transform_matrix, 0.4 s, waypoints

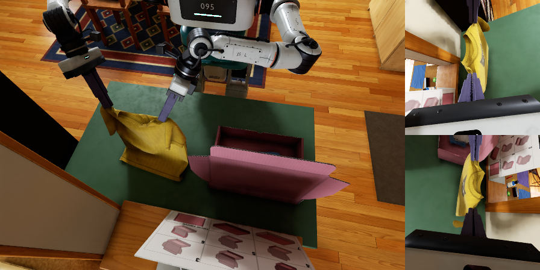R 542 -256 297, 40 36 -84, 92 -11 39, 2. L 549 -62 288, 39 -42 -82, -92 -14 -37, 3. Base. Camera 918 180 903, -46 -15 -87, -22 97 -5
right matrix: -0.048 0.916 0.399 0.542 0.926 -0.109 0.360 -0.256 0.373 0.387 -0.843 0.297; gripper: 0.002
left matrix: -0.042 -0.918 0.395 0.549 -0.897 -0.139 -0.420 -0.062 0.440 -0.372 -0.817 0.288; gripper: 0.003
base: 0.000 0.000 0.000

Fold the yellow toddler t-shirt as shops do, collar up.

right matrix: -0.080 0.915 0.396 0.504 0.926 -0.079 0.370 -0.257 0.370 0.396 -0.840 0.264; gripper: 0.000
left matrix: -0.068 -0.919 0.389 0.512 -0.901 -0.111 -0.419 -0.062 0.428 -0.380 -0.820 0.257; gripper: 0.000
